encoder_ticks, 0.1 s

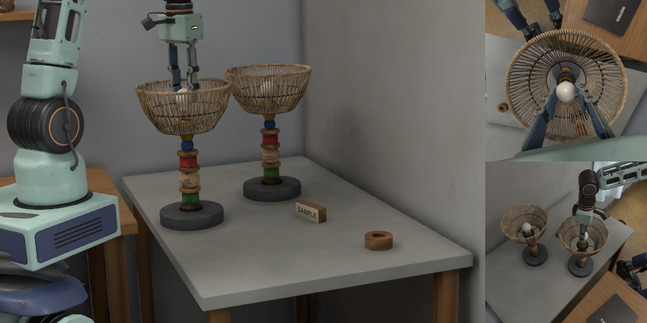R joints 2 14 9 94 -2 72 -164, 491 42 1059, 0 0 -100, 16 99 0, 43. Torso joints 297. Base. Camera -962 -1171 1350, 79 57 -24, 58 -81 -4
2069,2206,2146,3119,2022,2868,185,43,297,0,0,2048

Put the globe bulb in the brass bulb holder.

2041,2207,2112,3128,2030,2857,178,38,297,0,0,2048
